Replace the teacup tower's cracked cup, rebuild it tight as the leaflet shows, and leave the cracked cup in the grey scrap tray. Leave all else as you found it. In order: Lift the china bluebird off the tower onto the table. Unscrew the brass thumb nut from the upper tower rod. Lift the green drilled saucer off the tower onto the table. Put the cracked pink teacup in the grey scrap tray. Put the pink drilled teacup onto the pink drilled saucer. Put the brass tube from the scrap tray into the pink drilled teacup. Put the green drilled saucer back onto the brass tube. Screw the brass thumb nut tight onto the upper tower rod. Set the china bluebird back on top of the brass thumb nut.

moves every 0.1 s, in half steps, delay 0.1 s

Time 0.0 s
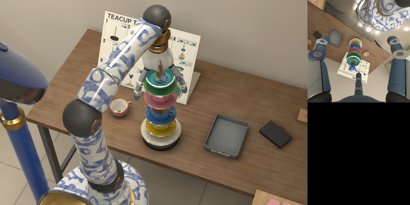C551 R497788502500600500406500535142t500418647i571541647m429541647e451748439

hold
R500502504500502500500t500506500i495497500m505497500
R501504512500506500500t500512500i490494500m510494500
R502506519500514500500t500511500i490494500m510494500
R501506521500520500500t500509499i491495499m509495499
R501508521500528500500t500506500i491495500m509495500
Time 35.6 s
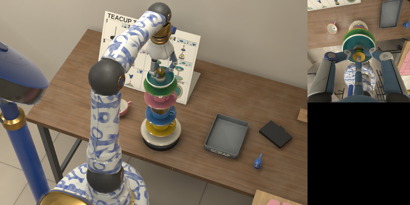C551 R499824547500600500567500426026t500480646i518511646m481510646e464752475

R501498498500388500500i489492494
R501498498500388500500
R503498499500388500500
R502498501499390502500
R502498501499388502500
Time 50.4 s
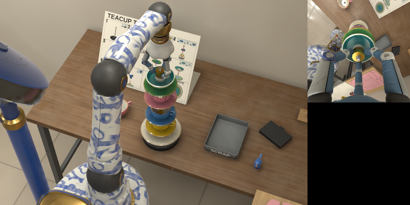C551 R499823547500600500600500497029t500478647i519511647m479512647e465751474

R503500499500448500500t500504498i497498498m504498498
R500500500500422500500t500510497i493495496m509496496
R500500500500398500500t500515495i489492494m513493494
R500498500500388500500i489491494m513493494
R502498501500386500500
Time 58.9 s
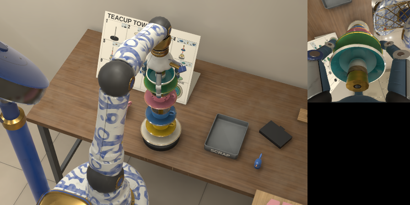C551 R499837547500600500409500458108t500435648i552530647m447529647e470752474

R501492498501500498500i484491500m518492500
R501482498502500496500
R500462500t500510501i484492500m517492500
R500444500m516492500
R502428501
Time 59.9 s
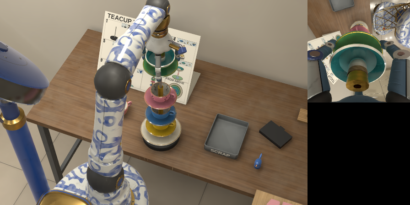C551 R499812547502600501409502458108t500434648i553529647m448530647e468751471

R456478520500514500500
R440492530500522500500
R423508537500530500500
R414520541502534501500
R409534541501538503500
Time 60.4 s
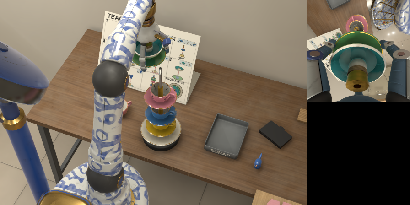C551 R484810554502600501403502476108t500434648i553529647m448530647e465752475

R413544538501538503500
R416558536499540502500i484494500m515491500
R421564531500540500500
R425572529502540501500
R427574528502538501500
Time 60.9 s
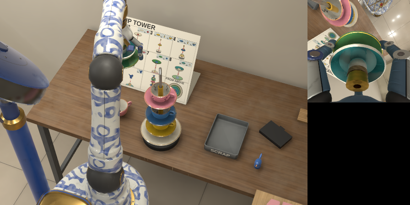C551 R462824563502600500401502511108t500434648i552530647m447529647e462755484

R431578525502540501500
R434580522502540501500
R441576519502538501500
R449570516501538503500
R454566515501538503500i485492500m516493500
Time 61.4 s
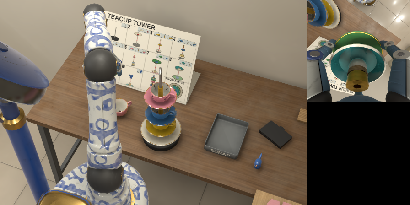C551 R444846570502600500411502545108t500434648i552530647m447529647e456760494

R455564513500538500500
R457562514500538500500
R457564514502540501500
R457564514502540501500
R458564512500538500500
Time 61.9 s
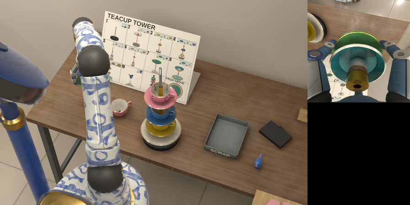C551 R432864574501600499433501574108t500434648i553529647m448530647e449768504

R458566512500538500500
R460566513500540500500
R460566513502540501500
R460566513502538501500
R461566511500538500500
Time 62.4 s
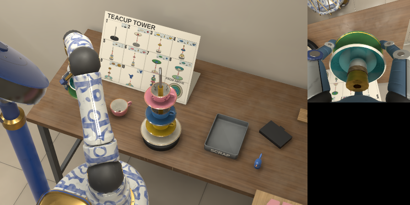C551 R421882577500600498463502593108t500434648i553529647m448530647e440778513

R462566512500538500500
R465562511500536500500
R470558509503532499500
R476550508503528499500
R481544506502522501500
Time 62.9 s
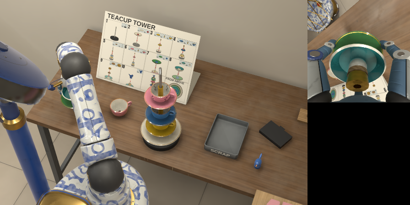C551 R412899580501600498495502600108t500434648i553529647m448530647e432791519

R487546504500514500500
R489552503500506500500
R493550501
R498542499502500501500
R501528498
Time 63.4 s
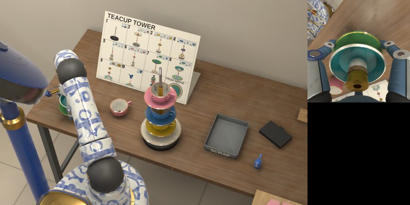C551 R409913581500600498504502600108t500434648i553529647m448530647e429800522

R500516500
hold
Ri485493500m515491500
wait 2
R501502498t500505500i493497500m508496500
R501502498500498500500t500501500i500499500m501500500
R500500500500500500500t500499500i501500500m499501500
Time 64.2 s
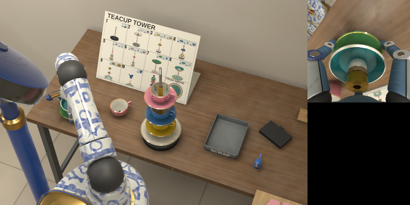C551 R409916581500600498504501600109t500434647i553530647m447530646e429802523

R500500500t500498500i501500500m499501500
Rt500498500i501501500m499501500
R500500500500498500500t500497500i502501500m498501500
Rt500493499i509506500m492505500
Rt500489499i516510499m488507500
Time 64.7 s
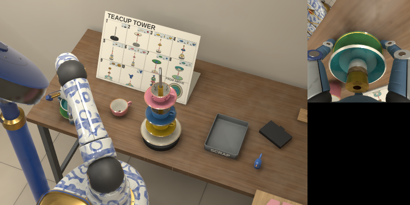C551 R409916581500600498503502600118t500429647i557532647m443532647e429802523

Rt500490499i519512498m487508500
Ri509506499m492505500
Ri501500500
Ri497498501
R500494500t500512501i495497501m505497500
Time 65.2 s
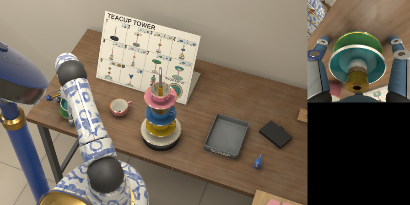C551 R409916581500600498503502600142t500419646i571541646m430540647e429802523

R500484500t500514501i491495501m510495500
R501466498i489494500m510494500
R501442498t500506500i490494500m510495500
R502424501t500504500i491495500m510494500
R502416501t500504500i490494500m510494500
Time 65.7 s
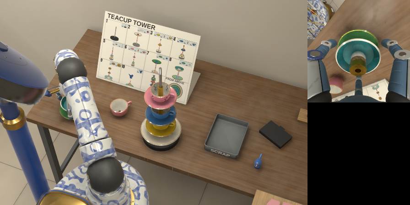C551 R409905581500600499503501600114t500435647i557533647m445532647e430794520

R506418496498506499500t500505500i490494500m510494500
R519422489500514496500t500506500i490495500m510494500
R533426483501522494500t500508500i490494500m510494500
R547428475500530491500t500508500i490494500m509495500
R557430468500536491500t500508500i496498500m504498500
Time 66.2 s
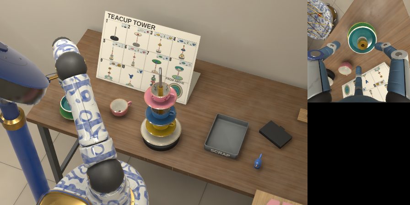C551 R416885578504600499518500598084t500445647i542524647m460523647e433780511

R562432467501538489500t500508500i496498500m503498500
R566434464501536489500t500508500
R567436465502536487500t500501499i497498499m504498499
R570438464504538488500t500508498i486492497m513493497
R571442462504538488500t500504500i499499500m500501500
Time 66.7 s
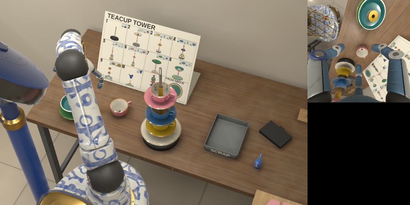C551 R433867568512599499550495586068t500454646i535520646m466520646e437766499

R571444462505536489500t500510499i492495499m507496499
R567446465505536489500t500500501i506503501m494503501
R567452467505538489500
R563456469505538489500
R562460471507536490500
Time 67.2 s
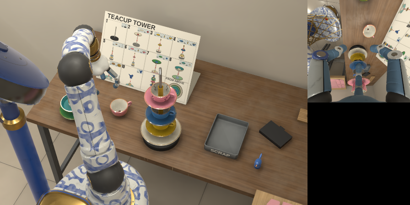C551 R451854559520598500575485564067t500458647i536521646m464521646e442758487

R564462472508536488500
R565464475508536488500
R565466475508536488500
R566468476510534489500
R570472478510534489500
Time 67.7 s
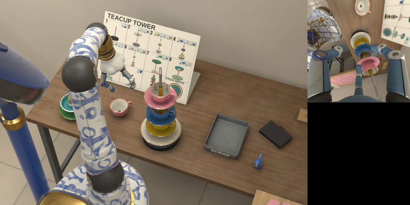C551 R469845552529596500590473535069t500457647i537521646m463521646e446753478

R575476478512536490500
R574480479512536490500
R570484482512532490500
R563490487509526491500e502498496
R554496492505518494500
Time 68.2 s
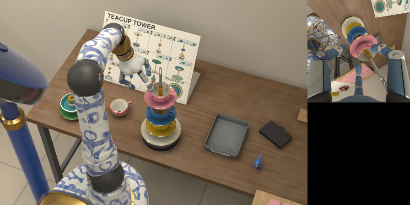C551 R488840547536593500593464504069t500457647i537521646m463521646e450751474

R539498495505508496500
R527500496502504496500
hold
R503500499500500500500
hold
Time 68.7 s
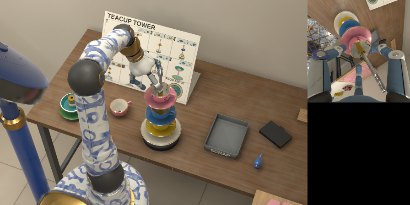C551 R494840547538593500593462499069t500457647i537521646m463521646e450751474

hold
Rt500515500i514509500m486508500
hold
Rt500513499i513508500m486508500
Ri507504500
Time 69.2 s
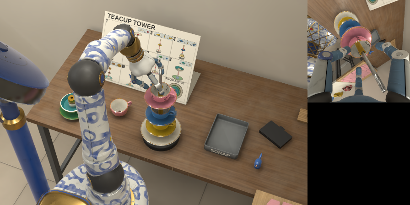C551 R494840547537593500593463500079t500472647i550529647m450528647e450751474

hold
hold
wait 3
R497506501
R496514503
R496528503
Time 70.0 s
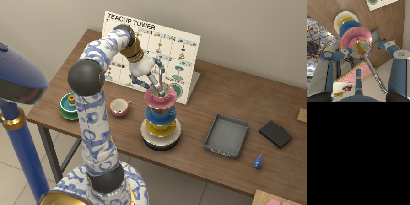C551 R493841547537593500593463500083t500474646i553531647m447530647e450752475

R497538501
R500538500
R502532501
R504524500
R507516499
